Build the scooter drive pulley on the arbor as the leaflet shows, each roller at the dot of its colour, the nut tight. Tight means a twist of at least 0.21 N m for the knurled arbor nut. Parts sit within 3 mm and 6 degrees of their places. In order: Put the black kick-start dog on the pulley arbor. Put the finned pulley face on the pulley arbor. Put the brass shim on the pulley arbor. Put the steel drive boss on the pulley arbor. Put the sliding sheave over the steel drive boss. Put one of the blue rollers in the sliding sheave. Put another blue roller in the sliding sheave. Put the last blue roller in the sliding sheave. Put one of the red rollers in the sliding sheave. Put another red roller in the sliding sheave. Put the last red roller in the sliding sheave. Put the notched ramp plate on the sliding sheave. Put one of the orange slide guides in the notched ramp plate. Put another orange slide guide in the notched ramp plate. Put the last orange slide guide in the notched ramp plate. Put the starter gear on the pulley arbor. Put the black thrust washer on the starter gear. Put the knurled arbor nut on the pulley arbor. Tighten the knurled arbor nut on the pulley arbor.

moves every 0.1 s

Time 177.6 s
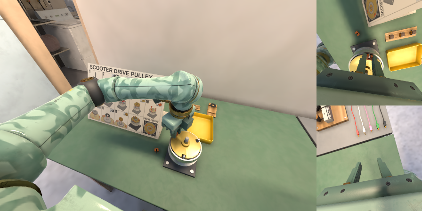C545 R639586258539591485464500407046e639535198 L521598311500600500573500569017e451556324

hold
L500500500
L500499500500500500510
L500499500500500500509
L500498500
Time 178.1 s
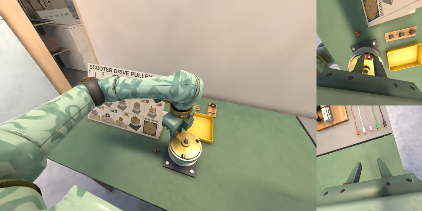C545 R639586258539591485464500407046e639535198 L521598311500600500573500568026e451556324

L499491500
L499481499500500500507
L499470499501497500500
L498465500501493501500
L494475501500483503500
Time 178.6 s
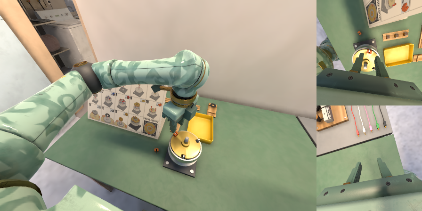C545 R639586258539591485464500407046e639535198 L520585311499600501567500574033e451544326

L491490501500472505500e499475501
L488501502501464507500e499480500
L486506502501459508500e498481500
L486508501501456508500e496483500
L486509501500456508500
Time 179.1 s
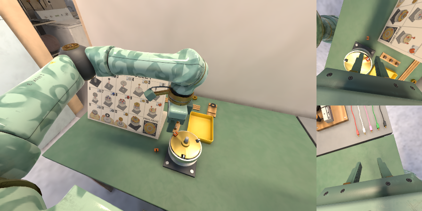C545 R639586258539591485464500407046e639535198 L513586312485599496499504600033e450533326

L486509500499455508500
L487508500498456507500
L488508499497456506500
L488508499495456506500
L489509499494456505500e481504500
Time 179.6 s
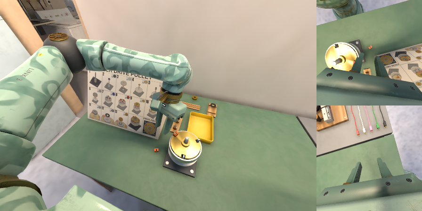C545 R639586258539591485464500407046e639535198 L506591312484595475424504565033e445527326

L490511499493457505500
L490519499493457504500
L491528500493459504500
L493540500495469503500
L496546500497480502500
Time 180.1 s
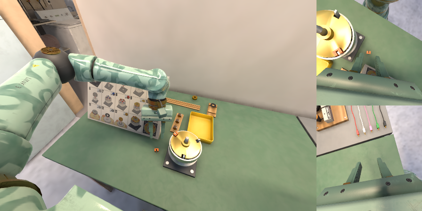C545 R639585258539591485464500407046e639535198 L502607312500591458400500499033e434535325

L498539500498489501500
L499525500
L500512499501500499500
L500504500501500499500
hold
